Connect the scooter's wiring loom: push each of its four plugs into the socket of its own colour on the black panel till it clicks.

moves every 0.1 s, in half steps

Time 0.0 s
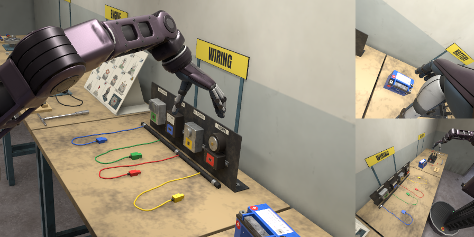C522 R517582468500600500599500514081t513490603i518589604m503590605r489590602l476588586e454543409

R499498502
B500504503
B499513510
R497500505 B498526521
B497539532
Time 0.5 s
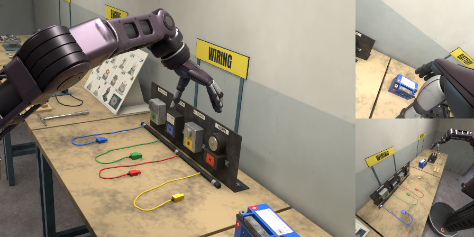C522 R515582479500600501598500517081t513490603i518589604m503590605r489590602l476588586e454543416

B496549540
B495559548
B493565553
B493566554
B493566554
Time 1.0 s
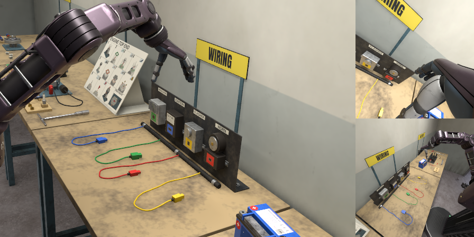C522 R499582535500600500594500535081t513490603i518589604m503590605r489590602l476588586e452543459

B494563551
B494558547
B495550541
B497539532
R499498495 B498527522
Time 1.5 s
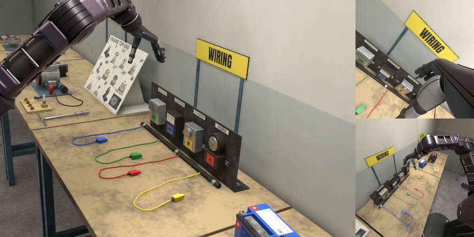C522 R479582578500600500588500548081t513490603i518589604m503590605r489590602l476588586e443543498

B499513511
hold
hold
hold
hold
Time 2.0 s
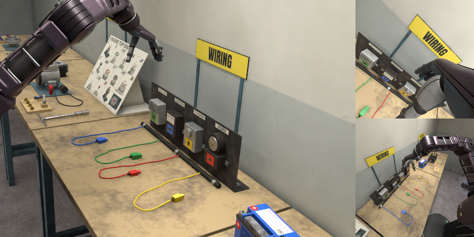C522 R478582579500600500587500549081t513490603i518589604m503590605r489590602l476588586e441543502

hold
hold
hold
hold
Rm500498500
Ri498500500m500483498r500489501l500497502
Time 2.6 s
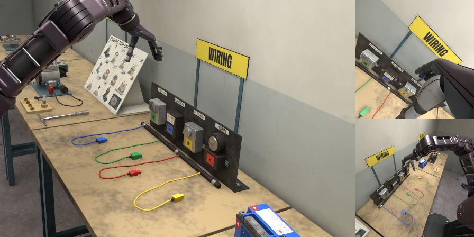C522 R478582580500600500587500549081t513490603i518589604m503589605r489590602l476588586e441543502

Ri496500500m500460486r500467495l501480506
Ri496500500m501452466r501448474l505453495
Ri497500500m502465461r502455458l506448471
Rm502485470r502476459l504465461
Rr500495476l501489468
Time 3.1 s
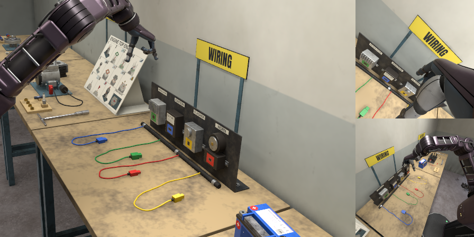C522 R478582580500600500587500549061t513490603i513589604m505537565r491533561l482531559e441543502

Rr500500491
Rt500502501i500498501r500500497l501501495
R488508512506502506500t500512501i500489501
R478522524514504515500
R464540544523508528500t500513500i500487500
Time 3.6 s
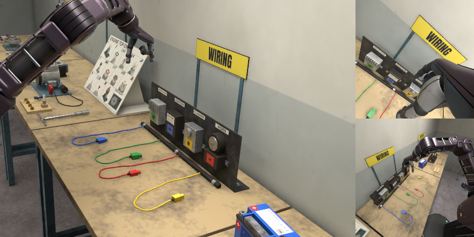C522 R475585583494600506588503548045t513500605i513578605m505537563r491534556l482532550e442544503

R451554557532512540500t500510500i500488500
R436562571538520553500t500505500i500494500
R424566575544526566500t500506500i500494500
R418562574542532574500t500508500i500493500e530548516
R419556568539534578500t500499500i500499500e527546514
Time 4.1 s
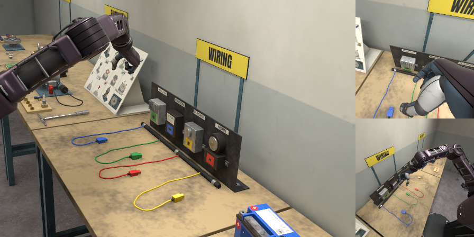C522 R458599600453579540587534535028t513511605i513566605m505537563r491534556l482532550e449554506

R425546562534538579500t500508499i500490499l500500499
R431540556530540581500t500499500i500502500
R438532549526542581500t500501500
R444528543521542581500
R451526538516544582500l500500501
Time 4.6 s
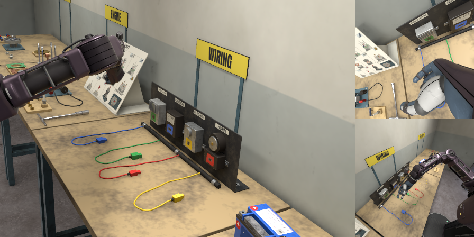C522 R442606614436527572558578522028t513512605i513567605m505537563r491533555l482532550e454564510

R458526535511544582500
R466526529509544582500
R473526526506546583500
R479528520503546584500
R482530517501546583500
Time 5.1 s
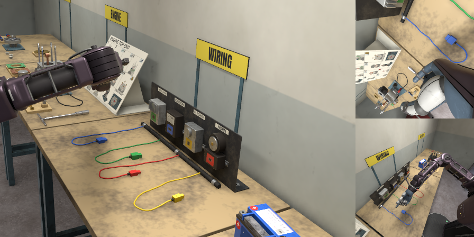C522 R437611621464487592501599515028t513511605i513567605m505537563r491533555l482532550e456572513

R487536513497546582500
R489538510496546580500
R492544505493546580500
R495548501493546580500
R497554498492546579500
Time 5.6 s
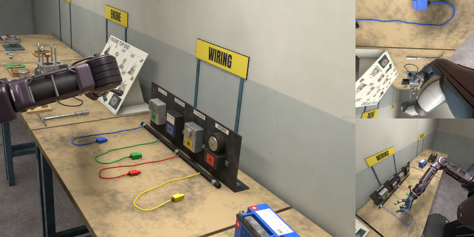C522 R437621622514483598445581521028t513511605i513567605m505537563r491533555l482532550e456578516

R497558493491548581500
R494562487489550580500
R493566481487550579500
R490572478486552578500
R491574473487552576500
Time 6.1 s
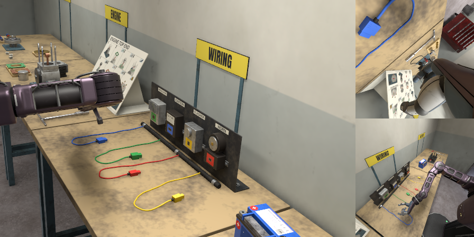C522 R437637618554516583419537545028t513511605i513567605m505537563r491533555l482532550e458589518

R486574468486552573500
R484572465486550566500
R481564465486544557500
R481556470487540548500
R483546474489532538500
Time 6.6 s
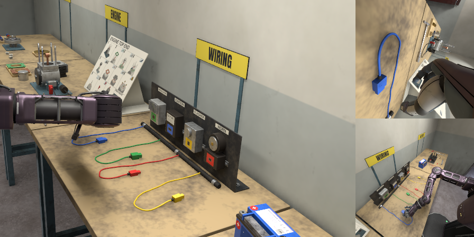C522 R434655609563554556431505573028t513511605i513567605m505537563r491533555l482532550e458604517

R486534480492524528500
R490522485496516519500
R493514489496512514500
R494508494
R497504498
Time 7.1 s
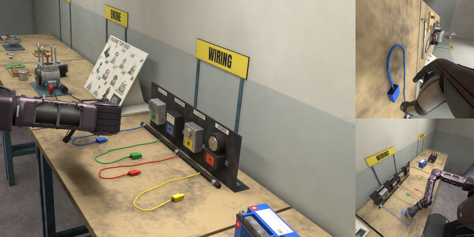C522 R433659606561564547439500580028t513511605i513567605m505537563r491533555l482532550e457609516

hold
hold
R508516507498502499500t500505500i500495500
R515534514
R520546517t500505500
R518544516t500505500i500495500
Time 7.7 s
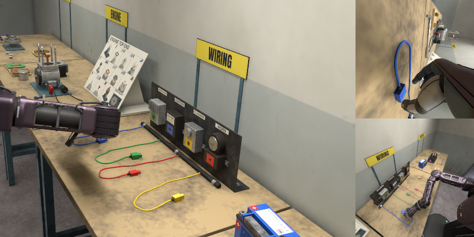C522 R435665608561565546440500580022t513516605i513563605m505537563r491533555l482532550e456613517

R513532510t500504500i500495500
R506520506t500504500
R502508504t500504500i500495500
Rt500504500i500495500
Rt500505500
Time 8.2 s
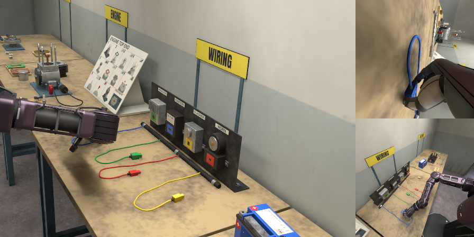C522 R437670610561565546440500580014t513521605i513557606m505537563r491533555l482532550e455616517

Rt500506499i500495499l500500499
Rt501518494i502483494m500500498r500501498l501500498
Rt503528489i504473488m500500497r500500497
Rt502523492i503478491l501500498
Rt501515495i502485495m500500497r500500498l501500498
Rm500500497r500500498l501500498
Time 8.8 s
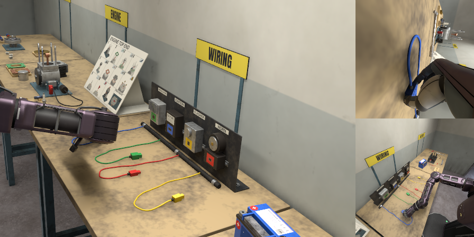C522 R437670610561565546440500580011t513523604i512555605m506537559r492534553l483533548e455616517

R497490501r500500498l500500498
R497474501m500500497r500500498l500500498
R505454499
R520440494500502500500m500500498r500500498l500501498
R544442485500504500500m500500498r500500498
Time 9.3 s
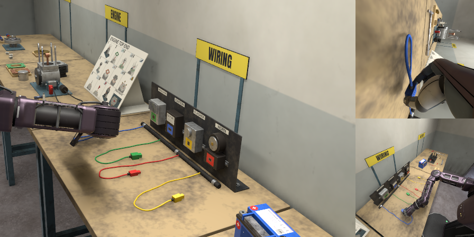C522 R439662609562564545440500580011t513522604i513555605m506537555r492533550l482533545e457610516

R571456475500506500500
R591472469500506500500e520458451
R602480466500508500500m500501498r500501499l500501499e518462448
R602484466500508500500e514468450
R602484466500508500500e511466455
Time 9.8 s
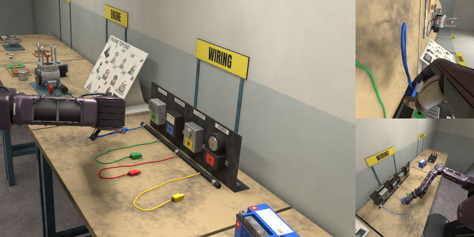C522 R460655602564565542445500583012t513522604i513555605m506538553r492534548l482534543e462601505

R602484466500508500500e508466463
R603484469500508500500r500501499l500501499e504464470
R596486476501508498500e502472485
R585490486
R568496499500504500500
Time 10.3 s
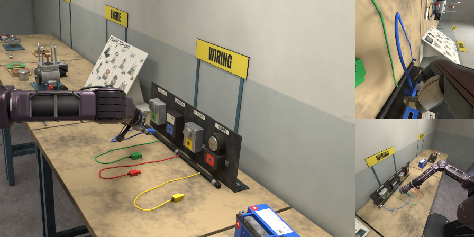C522 R484652596566564539450500586012t512522604i513555605m506538552r492535547l482535542e463593500

R549500511
R529500513
R511500509
hold
hold
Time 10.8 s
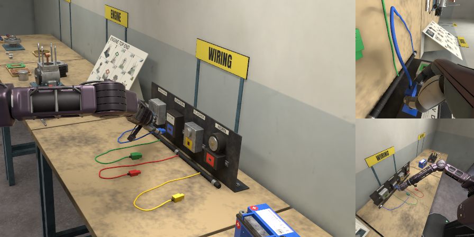C522 R491652597566564538450500587012t512522604i513555605m506538552r492535547l482535542e462591504

hold
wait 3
R495500501
hold
hold
hold
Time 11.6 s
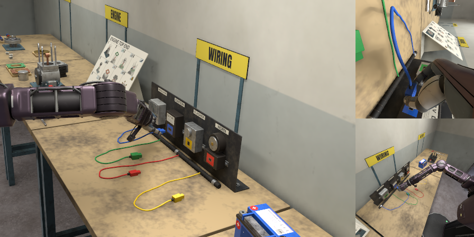C522 R491652597566564538450500587012t512522604i513555605m506538552r492535547l482535542e462592504

R510498506496492500500
R522496511491488499500
R525492513
R519494511496496500500
R514496508
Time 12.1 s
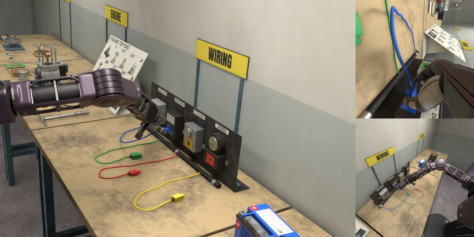C522 R496652600564566539445503584012t512522604i513555605m506538552r492535547l482535542e460586511

R512496507498498499500
R511500509497496498500
R512500507493494496500
R515498509492492493500t501517495i503483494r499501500
R520498510491492492500t500521493i503480492
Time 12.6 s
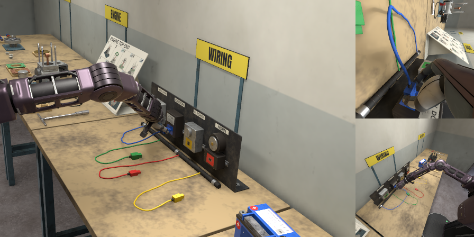C522 R498652601564566540442508581012t515522604i514555605m506538552r492536547l482535542e457584517

R522498511492492493500t499525491i503477491
R520498510493494496500t499528489i504475489e491506523
R518500509t498532486i503472486
Rt496535484i500469484
Rt499533484
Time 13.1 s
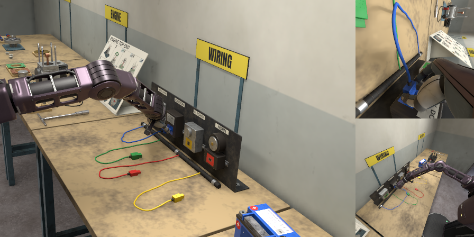C522 R499651602563567540438512578010t519523604i513555605m506538552r491536547l481535542e456584521

hold
hold
hold
R505500503t498517495i503482494
R496498500t500499500i500499500
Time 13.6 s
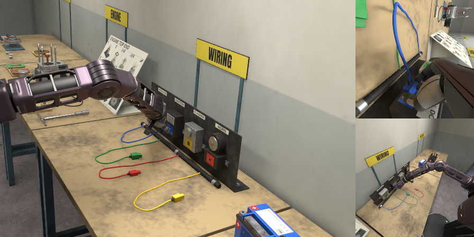C522 R499651602564566539439512578011t520524604i513556605m506538552r491536547l482535542e456584521

R494498499t500497500i500502500
R494500499502502497500t500496500i500504500
R488504497512502488500
R481508493523506481500
R478506489526506481500i500499500
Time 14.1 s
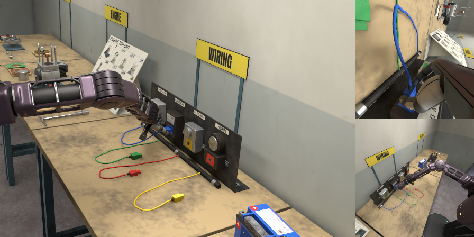C522 R497652601569558543442510581018t519519604i513560605m506538552r491536547l481535542e459588512

R483502490523506481500i500499500
R485500493519506484500t499500500m500499502r500500501l500500501
R484504495519506484500t498499500i500501500m500499503r500499502l500499502
R483504494523506481500t497499500m500499504r500499504l501498502
R482506491527506479500t496499500m500500505l501497503
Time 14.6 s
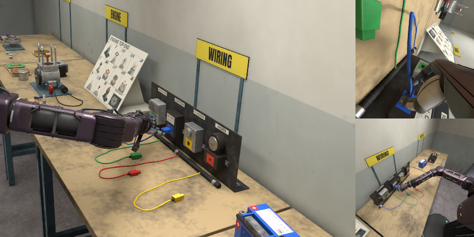C522 R493652599579539548447503585017t517518604i513560605m506537556r491535550l482534544e462610498

R488502493520506482500t496499500i500501500m500500505r500500503l501499504
Rt496499501i499501500m500500505r500500503
R496498502r500500502l500500502
Rm500500502r500500502l500500501
Rl500500501
Rt500512500i501489500m499500501r500499502l500500502
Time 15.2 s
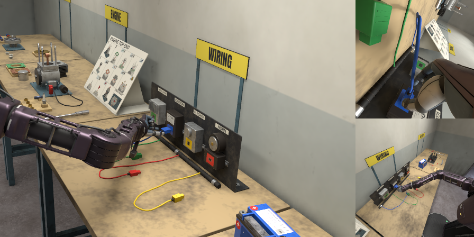C522 R493652598582531549449500586019t513517605i512561605m506537561r491535554l482533548e459621494

R497500501t500511498i501490498
R497502501t500505500i500496500
Rt500505500i500496500
R499500502t501514496i502487496m500500499r500500499l501500499
Rt500503500i500497500m501500500r500500501l501500500
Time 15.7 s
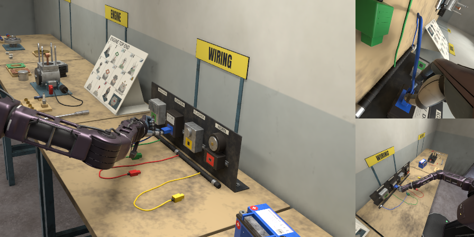C522 R493653598582531549449500586001t513529604i513549605m505537562r491534555l482533550e459621494

R501498503t501511496i502490496m500500499r500500499
Rt502521490i503481491m500500497r500500498l500500498
R502498504t503525487i505477487
R504498505i504479488r500500498l501500498
R506498506t502521490i503481490m500500497r500500498l501501498
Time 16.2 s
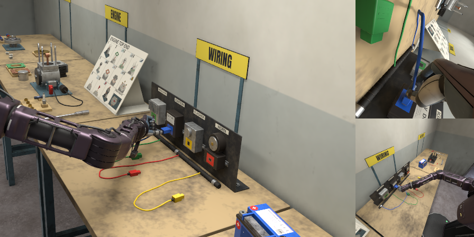C522 R494653599582531549449500586000t514534603i514544603m505537559r491534553l482533548e459621494

R509498508t502518491i503484492r500500498
R514496508t501516493i502486494r500500498l500500498
R520498510t501512495i502489496m500500498r500500498l500500498
R523498512t500510497i500492497m500500498r500500498
R523500512t499504499i497492497m500500498r500501498l500500498
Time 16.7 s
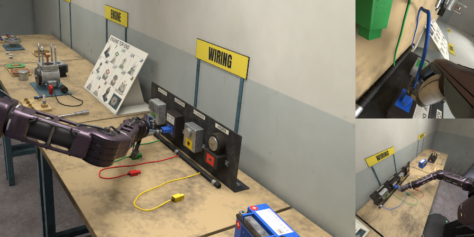C522 R494652600581531549448500585000t514538601i516546604m505537556r492534550l482533545e459621496

R529500510t499496503i498500500m500500498r500501498
R532500510t500496502i499499500l500501499
R533500511t501500501i500495498r500501499
Rt501502500i500493497m500501500
Rt501505499i501491496m500501499r500501499
Rt502509497i502486494
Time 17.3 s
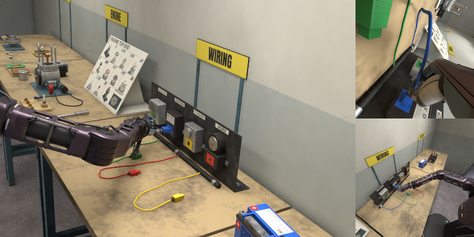C522 R494652599581531550447500585000t512538601i514546604m505538554r492535548l482534543e459621496

Rt503513495i503482492
Rt503515494i504480491l500501499
Rt503515493i504480490
R530502504t502514494i503481491
R529504499t503511496i503484493
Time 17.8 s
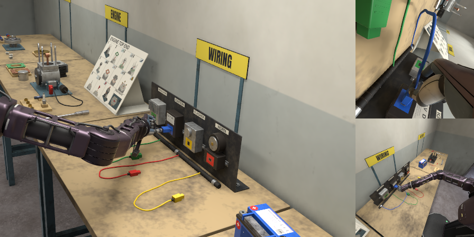C522 R494652600581531550447500585000t512539601i514545604m505538553r492536547l482535543e459621496

R534504502t502508497i502487494
R538504507t502505499i501490496
R540500508t502501500i501493497
R539502509t501500501i500494498
hold
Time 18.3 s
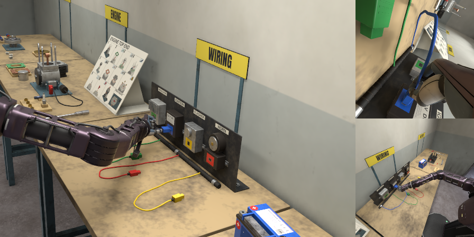C522 R494653599580531551446500584000t512539601i514546604m505538553r492536547l482535543e459621496

Rt502504500i501490497
Rt502508497i502486494
hold
Rt502506498i502487495
R537502504t502505499i501489496
R536502498t502506498i501488495
hold
R543502503t503505499i502488496
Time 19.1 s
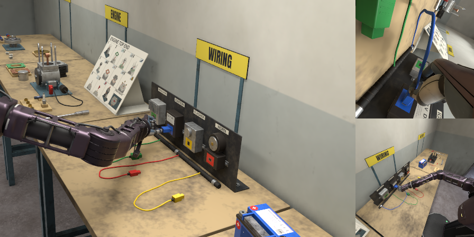C522 R494653599580531551446500584000t512540601i514546603m505538553r492536547l482535543e459621495

R545502504t502504499i502490497
R546502505
Rt501502499i501491497
Rt501500500i500493498
Rt501500501i500496499
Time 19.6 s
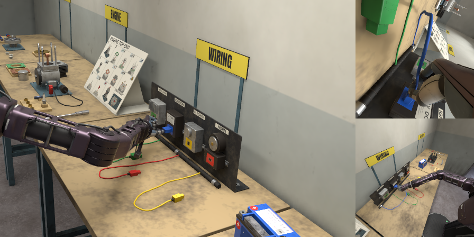C522 R496653599580531551446500584000t512538601i514544603m505538553r492536547l482535543e459621496

Rt501500501i500497499
hold
R534500506t501499501
R523500505t501493502i499502501m500500502r500500501l501499502
R510500503t500483503i498512502m500499505r500497503l501497503
R502500504t500477503i498518502m500498507r500497506l500499505
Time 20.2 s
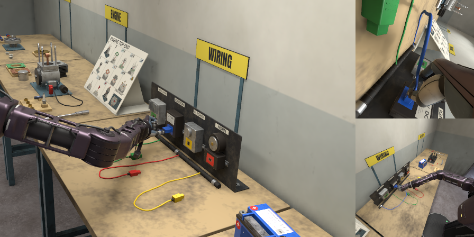C522 R496653598581531549448500585000t513534602i514547603m505537556r492534549l482533545e459621495

R495500501t499477503i498520502m500499507r500499506l500499506
R487494499t499477502i498520501r500500505
R480490495t500491500i499517500l501499502
R474472489498500503500t500499500i500503500m500500501l500500501
R471454482498500508500i500497500m500500501e519442481
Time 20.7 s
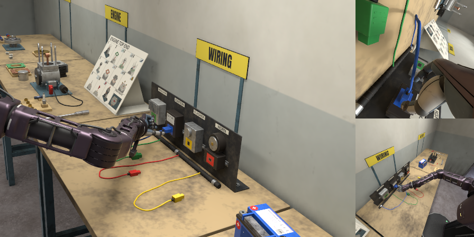C522 R492650597581532549449500586027t513513604i512569605m505536562r492533555l482533550e459620493

R463438475494502513500e522414471
R453436462491502515500e518412466
R440450440490502517500e510424445
R434470423489502519500e502442431
R435488411489502519500
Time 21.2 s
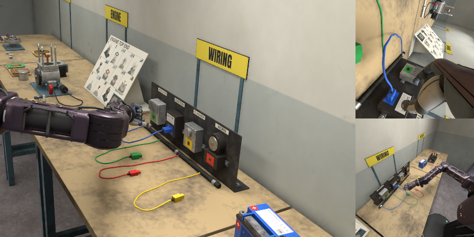C522 R480640584577546545450500587024t513514605i512565605m505536562r492533555l482533550e463602482

R437500408489502519500
R447518407490502517500
R457538406491502515500
R472556411492502514500
R483566417493500512500
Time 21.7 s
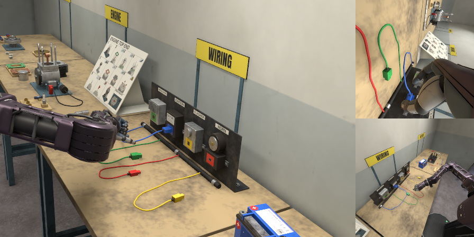C522 R470647562571559539451500587024t513514605i512565605m505536562r492533555l482533550e459601463

R489568426494500510500
R491560438495500509500
R493546454496502507500
R495534466497502505500
R499518483498500503500
